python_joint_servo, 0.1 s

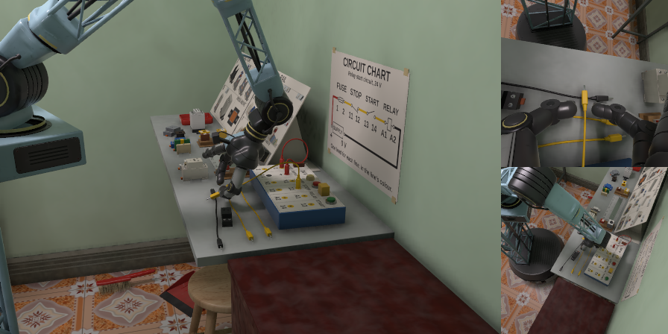R joints 46 48 25 112 -4 51 -89, 520 -146 37, -31 42 -85, 42 87 28, 21, tips 0 -23 158, 30 125 157, 0 21 160, -30 123 159. Torso joints 567. Camera -226 -1225 565, 58 74 -34, 79 -62 0
arm.servo_j([0.797, 0.841, 0.438, 1.951, -0.073, 0.890, -1.546])
arm.gripper.move(0.021)
arm.move_thumb(0.000, -0.023, 0.158)
arm.move_index(0.030, 0.125, 0.157)
arm.move_middle(0.000, 0.021, 0.160)
arm.move_ring(-0.030, 0.123, 0.159)
torso.move(0.567)

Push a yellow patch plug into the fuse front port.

arm.servo_j([0.766, 0.853, 0.428, 1.933, -0.096, 0.911, -1.536])
arm.move_middle(0.000, 0.020, 0.160)
arm.move_ring(-0.030, 0.125, 0.156)
